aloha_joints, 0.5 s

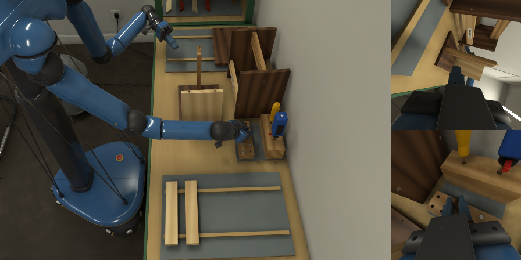R joints 3 35 54 37 -53 -51, 775 -141 61, 62 45 -64, 58 -81 0, 17. L joints 47 2 106 73 -104 15, 459 319 144, 59 -73 -35, 22 -27 94, 0. Torso joints 715. Base. Camera 526 -1026 1278, 1 59 -80, 100 -2 0
[0.824, 0.036, 1.853, 1.271, -1.809, 0.254, 0.00, 0.047, 0.614, 0.949, 0.645, -0.918, -0.897, 0.18, 0.715, 0.000, 0.000, 0.000]

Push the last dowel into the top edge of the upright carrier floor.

[0.824, 0.036, 1.852, 1.271, -1.809, 0.254, 0.00, 0.047, 0.615, 0.947, 0.646, -0.917, -0.897, 0.02, 0.715, 0.000, 0.000, 0.000]
